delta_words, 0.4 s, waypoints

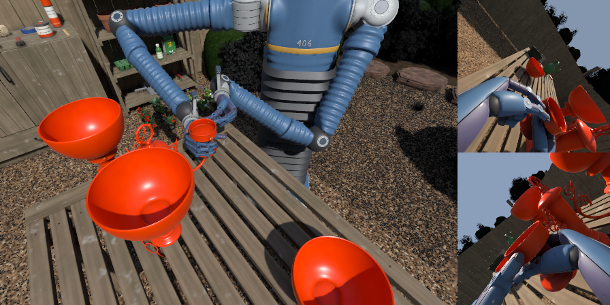R -57 495 544, 83 0 -56, -56 -2 -83, 25, tips 21 7 146, 22 51 141, 6 43 138, -10 56 137. L -70 459 614, -51 -4 -86, -82 -26 51, 0, tips 21 -27 144, 25 -50 144, 5 -31 67, -8 -29 61. Camera 651, -2 70 71, 100 3 0

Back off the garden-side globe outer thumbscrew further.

R right 1 tipaway 1 close 15t505515501i498485494m500500500r499497499 L left 1 down 2 tipaway 0 open 15t506515500i498490500m500500501
